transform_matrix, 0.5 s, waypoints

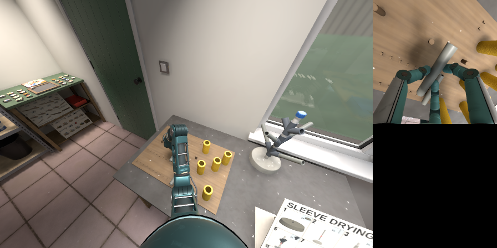R 538 130 99, 14 -15 -98, -35 -93 9, 31, tips 0 -19 154, 23 13 152, -23 13 153. Base. Head 8 43. Camera 112 12 731, 72 10 -68, 14 -99 0
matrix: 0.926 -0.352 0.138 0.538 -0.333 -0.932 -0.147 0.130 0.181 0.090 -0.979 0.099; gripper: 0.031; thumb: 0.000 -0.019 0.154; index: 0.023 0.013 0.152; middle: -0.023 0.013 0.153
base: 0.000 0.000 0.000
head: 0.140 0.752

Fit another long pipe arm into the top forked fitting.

matrix: 0.876 -0.371 0.308 0.635 -0.228 -0.881 -0.414 -0.009 0.425 0.292 -0.857 0.179; gripper: 0.016; thumb: 0.000 0.002 0.144; index: 0.016 0.009 0.150; middle: -0.016 0.009 0.151
head: 0.142 0.753
